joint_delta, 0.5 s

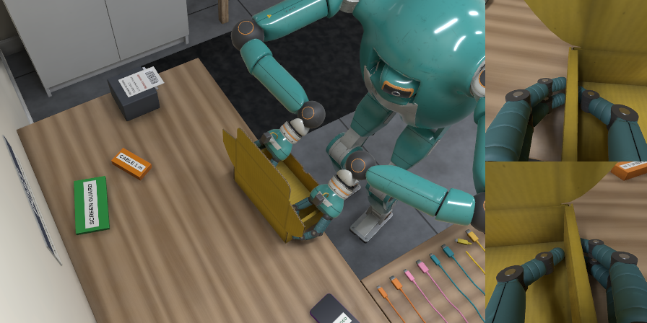R joints 95 45 -77 112 -158 95 8, 601 -91 26, 79 -18 -59, -18 -98 6, 10, tips 0 -11 143, 12 16 146, -12 16 146. L joints 87 59 -69 114 -154 72 -9, 627 131 29, 77 -5 -63, -7 -100 -1, 4, tips 0 15 144, 12 -6 146, -12 -6 146. Torso joints 383. Base. Camera 1104 431 1199, -37 -40 -84, -75 66 2

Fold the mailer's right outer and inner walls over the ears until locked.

R490503493505486477500490t500501500i500495498m500494498 L498497498497494497502496t500488495i500510496m500511495 B500500500
